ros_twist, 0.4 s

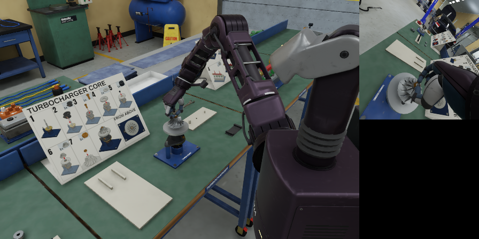R 330 -503 175, 0 0 -100, 76 65 0, 3, tips 14 27 89, 17 49 91, 5 37 55, -8 33 50, -17 33 45. Base. Camera 252 360 716, 6 -84 -54, -100 -5 -3

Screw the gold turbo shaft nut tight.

twist: {linear: {x: -0.003, y: -0.003, z: 0.001}, angular: {x: -0.01, y: -0.01, z: -2.06}}
gripper: {position: 0.000}
thumb: {thumb_x: 0.000, thumb_y: 0.006, thumb_z: -0.001}
index: {index_x: 0.000, index_y: -0.008, index_z: -0.002}
middle: {middle_x: 0.000, middle_y: 0.003, middle_z: -0.005}
ring: {ring_x: -0.002, ring_y: 0.002, ring_z: -0.005}
little: {little_x: -0.001, little_y: 0.002, little_z: -0.004}
cmd_vel: {linear: {x: 0.000, y: 0.000}, angular: {z: 0.000}}
